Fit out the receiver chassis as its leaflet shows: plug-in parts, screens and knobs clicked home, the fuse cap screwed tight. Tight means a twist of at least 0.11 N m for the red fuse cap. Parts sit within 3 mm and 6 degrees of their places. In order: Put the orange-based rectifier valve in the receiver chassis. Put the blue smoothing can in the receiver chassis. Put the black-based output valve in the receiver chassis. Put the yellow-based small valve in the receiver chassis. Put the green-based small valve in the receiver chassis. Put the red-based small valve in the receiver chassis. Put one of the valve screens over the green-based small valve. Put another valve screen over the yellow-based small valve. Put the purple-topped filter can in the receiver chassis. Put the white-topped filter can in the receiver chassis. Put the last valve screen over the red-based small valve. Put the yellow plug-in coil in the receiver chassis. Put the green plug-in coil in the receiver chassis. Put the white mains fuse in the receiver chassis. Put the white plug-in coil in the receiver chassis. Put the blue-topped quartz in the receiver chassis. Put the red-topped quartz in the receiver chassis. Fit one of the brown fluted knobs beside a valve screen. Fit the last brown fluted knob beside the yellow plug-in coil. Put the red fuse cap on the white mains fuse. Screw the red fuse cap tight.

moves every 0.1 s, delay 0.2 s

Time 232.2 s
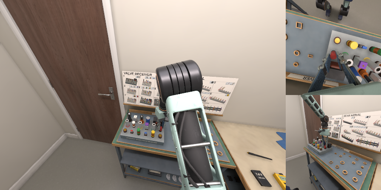C533 R535653371500600500401500487023e517528304

hold
R499501501500500500500
hold
hold
R500500500
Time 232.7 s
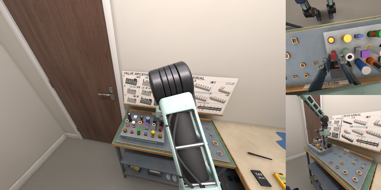C533 R534653371500600500400500507023e516529304

hold
hold
hold
R500500500500500500510
R500500500500500500507
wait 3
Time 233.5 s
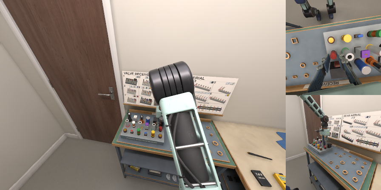C533 R534653371500600500400500507031e516528304

R500494500500495500500
R499487501500489500500
R500488501500475500500
R500496500500459500500
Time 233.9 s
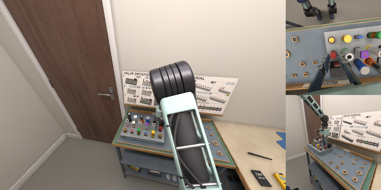C533 R534650371500600500400500499031e517527303

R500500500499451500500
R500500500499448500500
R500500500500449501500
R500500500500449501500
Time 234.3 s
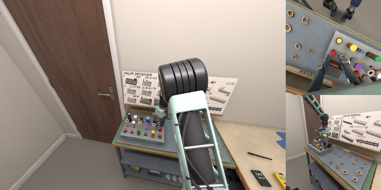C533 R534649371501600500423500436031e522525303

R500500500500449500500
R500500500500448500500
R500501499500449501500
R500500500500449501500
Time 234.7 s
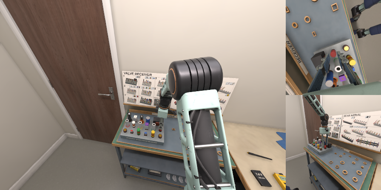C533 R534649371500600500490500401031e529524302

R500500500500449500500
R500500500500448500500
R500500500500448500500
R500500501500448500500
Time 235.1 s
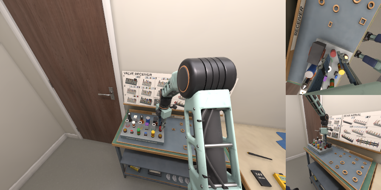C533 R534649371500600500562500421031e535524303

R500500500500448500500
R500500500500449501500
R500500500499448501500
R500500500500449500500
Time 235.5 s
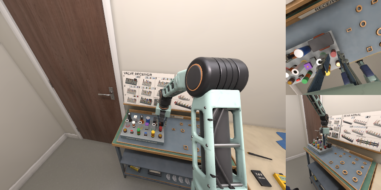C533 R534649371500600500599500488031e541524303

R500501500500449500500
R500500499500449500500
R501500500500448500500
R500500500500449500500
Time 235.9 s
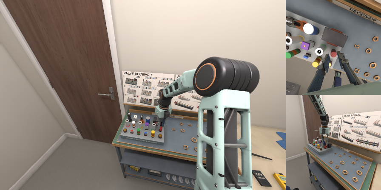C533 R534649371500600500579500561031e547525303

R500500500500449500500
R500500500500449500500
R500500500500448500500e520506502
R500500500500449500500
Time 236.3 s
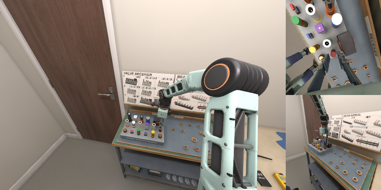C533 R534649371500600500514500599031e553526304

R501500500500449501500
R500501500500449501500
R500500500500448500500
R500500500500449500500
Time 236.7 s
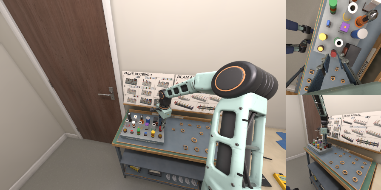C533 R534649371500600500441500580031e562529304

R500500500500449500500
R501501500500450500500
R500505500500460500500
R500510500500475500500
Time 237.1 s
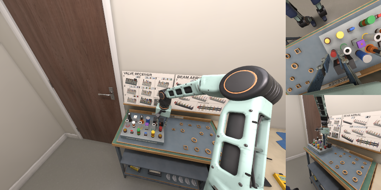C533 R534649371500600500401500516031e569533305

R499509500500488500500
R500504500500496500500
hold
R500500500500501500487
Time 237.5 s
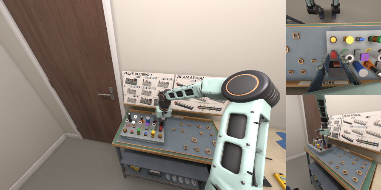C533 R534652371500600500400500492031e571536307

hold
hold
hold
hold
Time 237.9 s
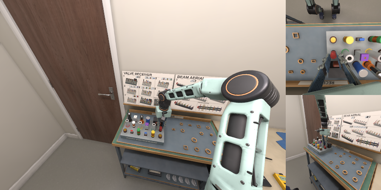C533 R534652371500600500400500493024e571536307

hold
hold
hold
R500500500500522500500
R500500500500544500500
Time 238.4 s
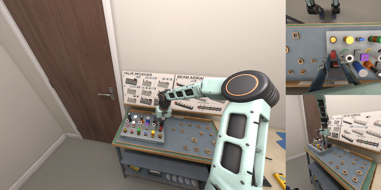C533 R534652371500600500400500493024e571536307

R500500500500553500500
R500500500500554500500
R500500500500553499500
R500500500500552499500
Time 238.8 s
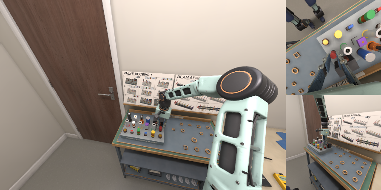C533 R534652371500600500415500553024e566533306

R500500500500552500500
R500500500500554500500
R500500500499553499500
R500500499499553499500
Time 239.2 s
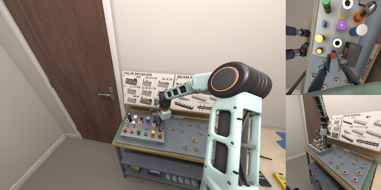C533 R534652371499600500488500599024e556528305

R500500499500553500500
R500500499500554500500
R500500499499554500500
R500500499499553500500
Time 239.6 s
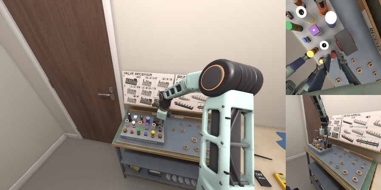C533 R534652371499600501563500577024e549526305

R500500499499553499500
R500500499499554500500
R500500499499554500500
R500500499500554500500
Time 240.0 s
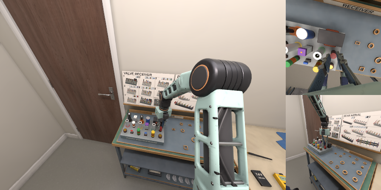C533 R534652371500600500600500509024e542526304

R499500499500553500500
R499500499499553499500
R499500499499553500500
R499500499500552500500
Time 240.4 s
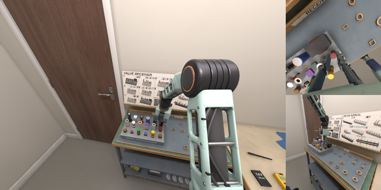C533 R534652371500600500581500441023e537525304

R499500499500553499500
R499500499500553499500
R499500499500553500500
R499500500500553500500e488502500
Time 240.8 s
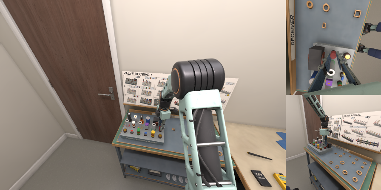C533 R535652371500600500514500401023e530526304

R499500500500553500500
R499500500500553500500
R499500500500553500500
R499500500500554500500
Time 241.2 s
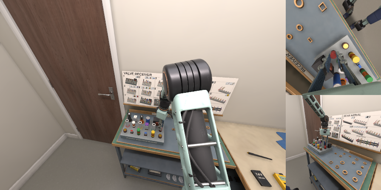C533 R534652371500600500432500427023e522527304

R499500500500554500500
R499500500500550500500
R499500500500531500500
hold
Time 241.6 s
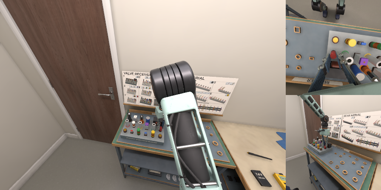C533 R534652371500600500400500496023e515529304

R499500500500501500500
hold
R499500500500500500510
R499500500500500500507
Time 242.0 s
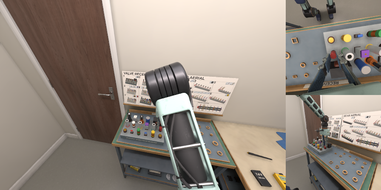C533 R534652371500600500400500507023e514529304

R500500500500499500500
hold
R501499500500499500500
R500493500500495500500
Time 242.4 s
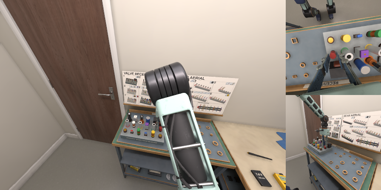C533 R534652371500600500400500507031e514529304

R500488500500487500500
R500491500500471500500
R500497500500456500500
R500500500500449500500
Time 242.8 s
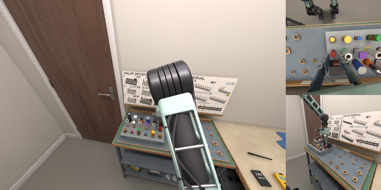C533 R534649371500600500401500484031e516527302

R500500500500449500500
R500500500500449500500
R500500500499448500500
R500500500499449500500
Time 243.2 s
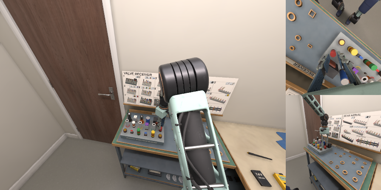C533 R534649371500600500440501420031e523525302

R500500500500449501500
R500500500500448501500
R501500500500448500500
R500500500500448500500
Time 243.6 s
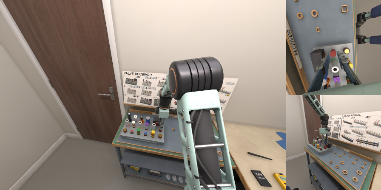C533 R534649371500600500513500401031e529524302

R500500500500449500500
R500500500500449500500
R500500500500448501500
R500500500499448501500
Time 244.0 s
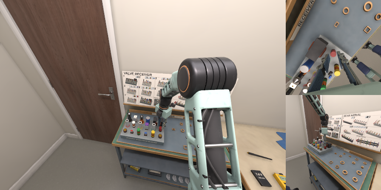C533 R534649371500600500579500439031e535524302

R501500500500448500500
R500500500500448500500
R500500500500448500500
R500501500500450500500
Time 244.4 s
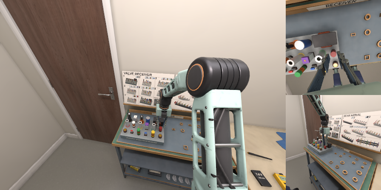C533 R534649371500600500600500503031e540524303

R500501500500448500500
R500500500500449500500
R501500500500449500500
R500500500500449500500
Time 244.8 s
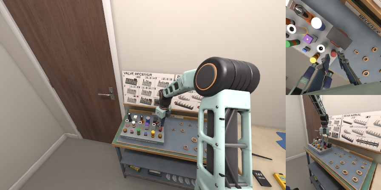C533 R534649371500600500569500572031e546525303

R500500500500448501500
R500500500500448501500
R501500500500448500500
R500500500500448500500
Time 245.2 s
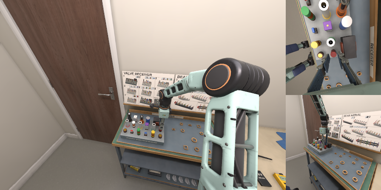C533 R534649371500600500490500599031e554527304

R500500500500449500500
R500500500500448500500
R500500499500448500500
R500500500500448500500e521510502
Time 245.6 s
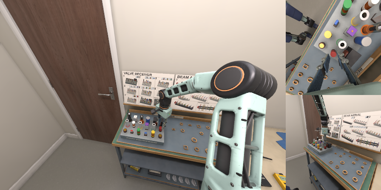C533 R534649371500600500429500571031e559528304

R500501500500451500500
R500507500500464501500
R500511500500478501500
R500508500500490500500
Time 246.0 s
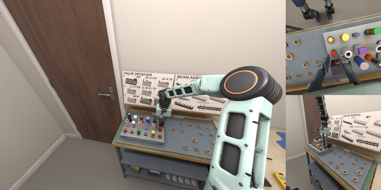C533 R534650371500600500400500500031e569533306

hold
R500500500
R501500500500500500487
hold
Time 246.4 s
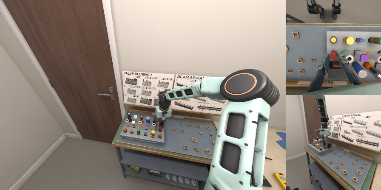C533 R534652371500600500400500490031e570535307

R500500500
hold
hold
hold
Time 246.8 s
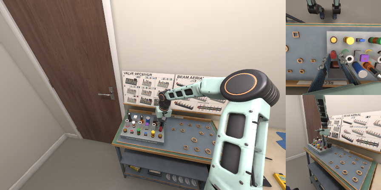C533 R534652371500600500400500490023e570535306

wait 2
R500500500500522500500
R500500500500544500500
R500500500500551499500
R500500500500550499500
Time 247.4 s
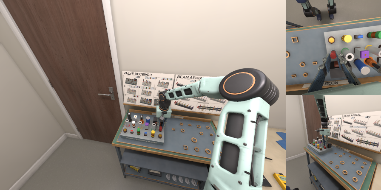C533 R534652371500600500403500523023e567533306

R500500500500551500500
R501500500500552500500
R501500500500551499500
R501500500499551499500
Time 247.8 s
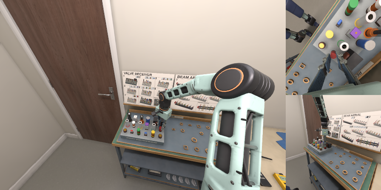C533 R534652371499600500446499584023e559529305

R501500500499552499500
R501500499500552499500
R501500499499551499500
R501500499499552499500
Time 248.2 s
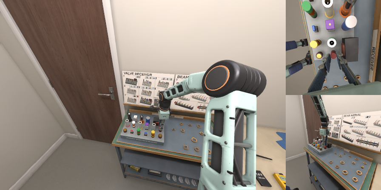C533 R534652371499600501519499598023e552527305

R501500499499552499500
R501500499499552500500
R500500499499551500500
R500500499499551500500
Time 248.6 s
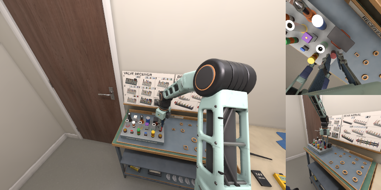C533 R534652371500600501583500556023e545526305

R500500498499550500500
R500500498499551500500
R500500498499551500500
R499500498499552500500
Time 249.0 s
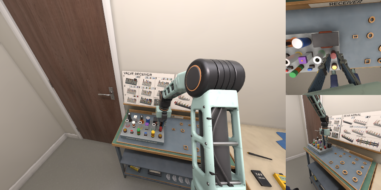C533 R534652371500600501600500492023e540525304

R499500499499551500500
R499500499499550500500
R499500499500551500500
R499500499500551500500
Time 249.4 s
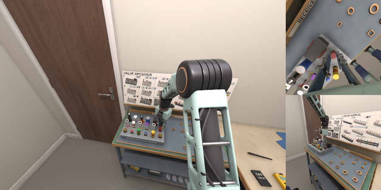C533 R535652371500600500557500418023e532526304

R498500499500551500500
R498500499500552500500
R498500499500552500500
R498500500500552500500
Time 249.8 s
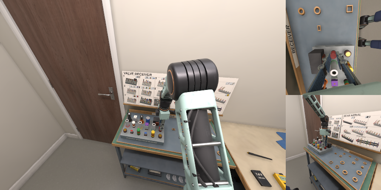C533 R535652371500600500484500401023e525526304

R498500500500552500500
R498500500500552500500
R498500500500551500500
R499499500500550500500
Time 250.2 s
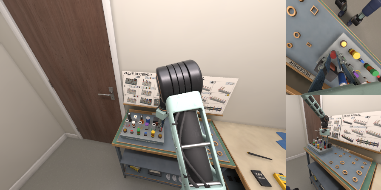C533 R535652371500600500419500441023e518528304

R499499501500541500500
R499500500500532500500
R499500499500519500500
R499500499
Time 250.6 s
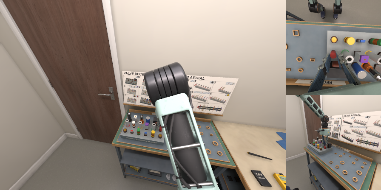C533 R535652371500600500400500498024e512530304

hold
hold
R499500499499500500510
R499500499499500500508
R499500499500500500500
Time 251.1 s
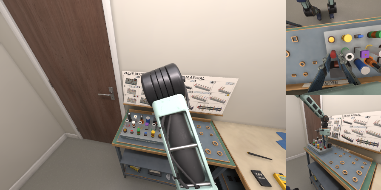C533 R534652371500600500400500504023e512530304

hold
hold
hold
R501493500
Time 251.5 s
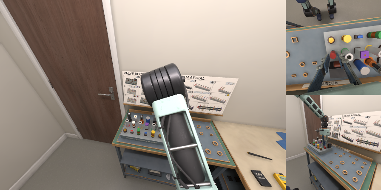C533 R534652371500600500400500504031e512530304

R501484500
R501473500
R503465498500500500540
R509458495500500500540
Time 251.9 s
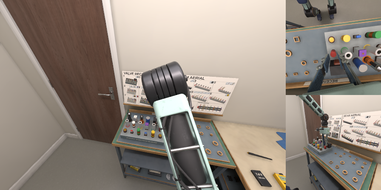C533 R535646370500600500400500504031e512527301

R516457492500500500540
R518466490499500500540
R519475490499500500540
R514489492499500500535
